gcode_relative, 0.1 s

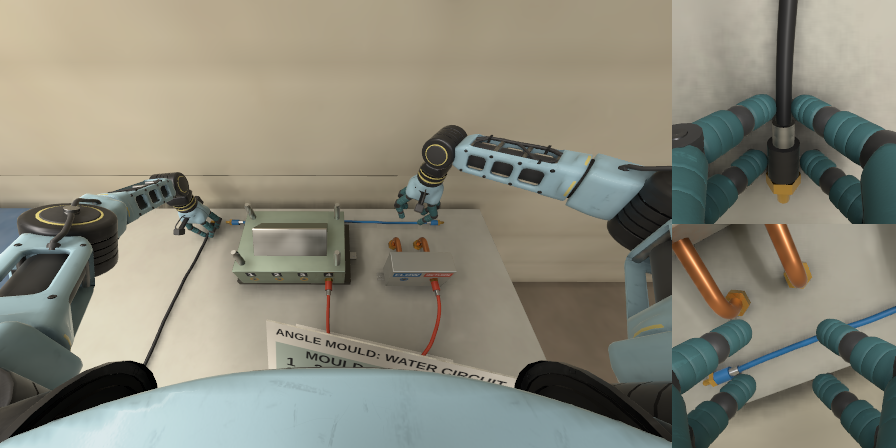R 505 -218 1016, 0 0 -100, 41 91 0, 35, tips 19 -25 131, 19 26 131, -19 26 131, -19 -26 131. L 546 441 866, 0 0 -100, 11 99 0, 8, tips 19 11 132, 19 -12 132, -19 -18 131, -19 18 131. Base. Head 0 56. Camera 125 -1 1527, 56 0 -83, 0 -100 0

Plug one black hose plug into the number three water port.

T1 G91 G1 X0.0 Y0.0 Z0.0 A0.0 B0.0 C0.0 S35.3
T2 G91 G1 X-0.9 Y0.2 Z7.2 A0.0 B0.0 C0.0 S0.0
T2 M100 (thumb) 0.0 -3.3 -2.7
T2 M100 (index) 0.0 6.9 -4.7
T2 M100 (middle) 0.0 11.1 -3.9
T2 M100 (ring) 0.0 -12.0 -3.9
